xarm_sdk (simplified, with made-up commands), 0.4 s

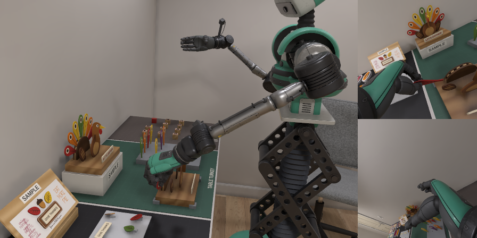R 471 -200 458, 16 99 -1, 99 -16 -5, 96, tips 15 -12 123, 21 106 124, 4 106 125, -13 107 122, -28 104 102. L 428 531 101, 11 -25 -96, -99 -10 -9, 0, tips 15 -41 125, 24 -52 126, 7 -54 125, -10 -38 58, -22 -41 51. Base. Camera 202 1407 589, 19 -93 -30, -98 -21 5
right.set_servo_cartesian([470.6, -199.8, 457.6, -104.6, -87.1, 5.5])
right.set_gripper_position(850)
right.move_thumb(14.9, -12.0, 123.1)
right.move_index(21.1, 105.7, 124.2)
right.move_middle(3.9, 106.3, 125.3)
right.move_ring(-12.5, 106.7, 121.6)
right.move_little(-28.1, 104.4, 102.2)
left.set_servo_cartesian([427.9, 530.7, 100.9, -174.6, -15.1, -85.5])
left.set_gripper_position(0)
left.move_thumb(14.6, -40.5, 124.6)
left.move_index(24.0, -52.2, 125.7)
left.move_middle(6.6, -54.1, 124.9)
left.move_ring(-10.1, -37.7, 58.2)
left.move_little(-22.1, -41.5, 50.9)
base.move(0.0, 0.0, 0.0)

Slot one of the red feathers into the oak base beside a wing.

right.set_servo_cartesian([470.7, -199.9, 457.6, -104.5, -87.1, 5.4])
left.set_servo_cartesian([429.6, 523.5, 97.4, -176.8, -15.8, -82.1])
left.move_thumb(17.6, -59.9, 117.1)
left.move_index(20.9, -41.7, 122.0)
left.move_middle(5.6, -45.3, 120.1)
left.move_ring(-10.3, -38.4, 57.9)
left.move_little(-21.8, -41.5, 50.7)
base.move(-0.2, 0.0, 0.0)
